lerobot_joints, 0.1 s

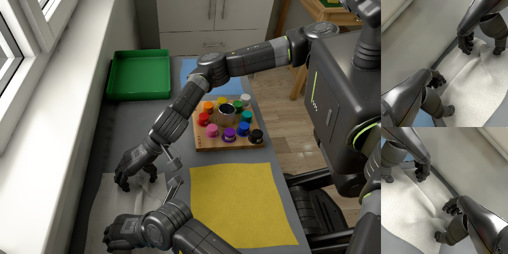R joints 85 2 -76 74 41 -73 53, 613 105 15, 1 1 -100, 95 31 1, 58, tips 15 12 124, 21 85 125, 4 85 125, -13 85 122, -27 87 109. L joints 93 56 -87 97 65 -52 32, 608 262 15, 1 0 -100, -96 28 -1, 61, tips 15 -10 124, 21 -86 125, 4 -87 125, -12 -87 122, -28 -89 109. Torso joints 152. Base. Camera 476 502 687, -1 -67 -74, -100 1 0
{"right_j1.pos": 85.3, "right_j2.pos": 2.3, "right_j3.pos": -76.0, "right_j4.pos": 73.9, "right_j5.pos": 40.8, "right_j6.pos": -73.4, "right_j7.pos": 52.7, "right_grip.pos": 60, "right_thumb_x.pos": 14.8, "right_thumb_y.pos": 11.8, "right_thumb_z.pos": 124.2, "right_index_x.pos": 21.3, "right_index_y.pos": 84.7, "right_index_z.pos": 125.5, "right_middle_x.pos": 4.4, "right_middle_y.pos": 84.6, "right_middle_z.pos": 125.3, "right_ring_x.pos": -12.7, "right_ring_y.pos": 85.1, "right_ring_z.pos": 121.7, "right_little_x.pos": -27.3, "right_little_y.pos": 87.1, "right_little_z.pos": 109.4, "left_j1.pos": 92.7, "left_j2.pos": 56.3, "left_j3.pos": -87.3, "left_j4.pos": 96.8, "left_j5.pos": 65.1, "left_j6.pos": -52.1, "left_j7.pos": 31.8, "left_grip.pos": 63, "left_thumb_x.pos": 15.0, "left_thumb_y.pos": -10.5, "left_thumb_z.pos": 124.2, "left_index_x.pos": 20.9, "left_index_y.pos": -85.8, "left_index_z.pos": 125.3, "left_middle_x.pos": 3.9, "left_middle_y.pos": -86.9, "left_middle_z.pos": 125.1, "left_ring_x.pos": -12.4, "left_ring_y.pos": -86.7, "left_ring_z.pos": 121.9, "left_little_x.pos": -27.7, "left_little_y.pos": -89.2, "left_little_z.pos": 109.2, "t1.pos": 151.9, "forward.pos": 0.0, "left.pos": 0.0, "turn_left.pos": 0.0}

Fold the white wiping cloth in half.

{"right_j1.pos": 84.9, "right_j2.pos": 2.9, "right_j3.pos": -76.2, "right_j4.pos": 75.3, "right_j5.pos": 40.4, "right_j6.pos": -73.8, "right_j7.pos": 53.3, "right_grip.pos": 71, "right_thumb_x.pos": 14.8, "right_thumb_y.pos": 2.8, "right_thumb_z.pos": 124.2, "right_index_x.pos": 21.4, "right_index_y.pos": 85.7, "right_index_z.pos": 125.5, "right_middle_x.pos": 4.4, "right_middle_y.pos": 85.6, "right_middle_z.pos": 125.3, "right_ring_x.pos": -12.7, "right_ring_y.pos": 86.1, "right_ring_z.pos": 121.7, "right_little_x.pos": -27.3, "right_little_y.pos": 87.5, "right_little_z.pos": 109.4, "left_j1.pos": 92.4, "left_j2.pos": 57.0, "left_j3.pos": -87.3, "left_j4.pos": 97.6, "left_j5.pos": 64.9, "left_j6.pos": -52.0, "left_j7.pos": 32.1, "left_grip.pos": 76, "left_thumb_x.pos": 15.0, "left_thumb_y.pos": -2.5, "left_thumb_z.pos": 124.2, "left_index_x.pos": 20.9, "left_index_y.pos": -86.8, "left_index_z.pos": 125.3, "left_middle_x.pos": 3.9, "left_middle_y.pos": -90.9, "left_middle_z.pos": 125.1, "left_ring_x.pos": -12.4, "left_ring_y.pos": -87.7, "left_ring_z.pos": 121.9, "left_little_x.pos": -27.7, "left_little_y.pos": -90.2, "left_little_z.pos": 109.2, "t1.pos": 151.6, "forward.pos": 0.0, "left.pos": 0.0, "turn_left.pos": 0.0}
